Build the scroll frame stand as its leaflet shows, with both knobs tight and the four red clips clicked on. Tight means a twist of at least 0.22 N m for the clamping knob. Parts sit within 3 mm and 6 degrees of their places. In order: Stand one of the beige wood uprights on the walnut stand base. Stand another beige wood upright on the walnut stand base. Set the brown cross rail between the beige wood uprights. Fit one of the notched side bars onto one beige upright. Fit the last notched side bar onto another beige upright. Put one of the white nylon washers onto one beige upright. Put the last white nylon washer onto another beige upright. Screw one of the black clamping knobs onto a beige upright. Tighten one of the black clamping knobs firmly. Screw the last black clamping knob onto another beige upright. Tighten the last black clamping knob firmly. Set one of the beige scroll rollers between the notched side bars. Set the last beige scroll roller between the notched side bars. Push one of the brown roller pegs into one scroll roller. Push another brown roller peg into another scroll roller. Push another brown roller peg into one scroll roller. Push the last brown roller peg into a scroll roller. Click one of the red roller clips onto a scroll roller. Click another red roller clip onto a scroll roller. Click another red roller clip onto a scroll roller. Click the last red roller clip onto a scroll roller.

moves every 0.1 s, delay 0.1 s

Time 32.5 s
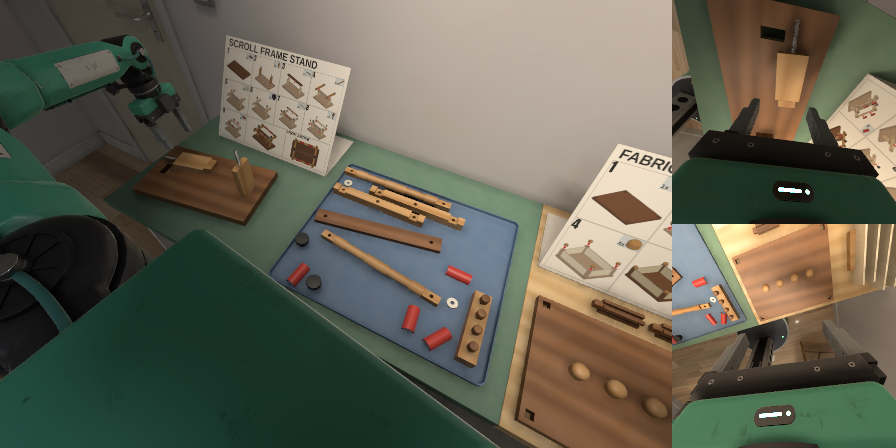C553 R625567262499600500580501440110e649533174 L394630420523597493534499594070e376555333 E537553

L503517502495496485500
L503515500497496488500
L502509499499497493500
hold
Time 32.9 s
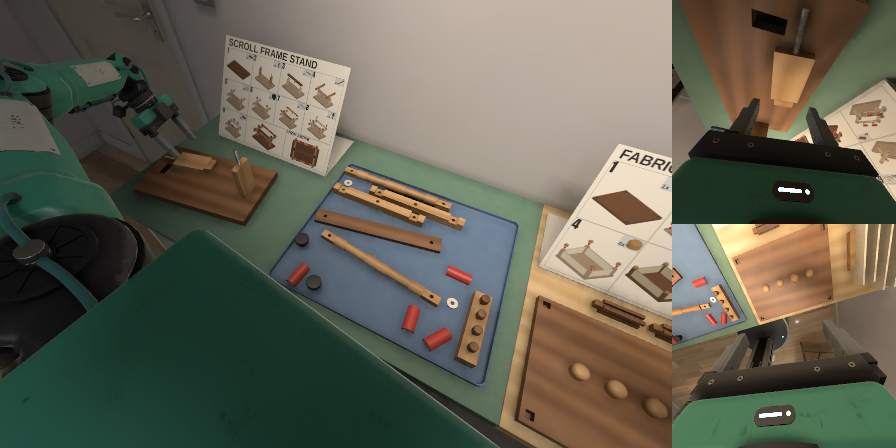C553 R625567262499600500580501440110e649533174 L395638421546588486528500596070e385558342 E537553

hold
hold
hold
hold
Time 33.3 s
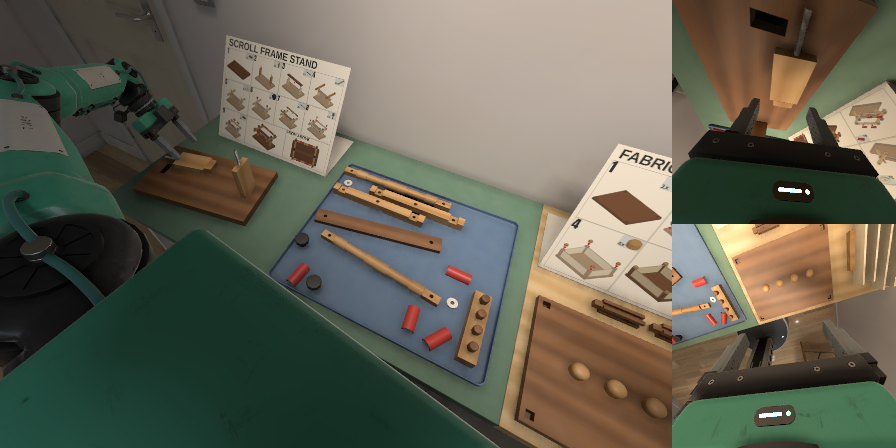C553 R625567262499600500580501440110e649533174 L395639421548587487527500596070e386559343 E537553

hold
L502499498
L503499498
hold
hold
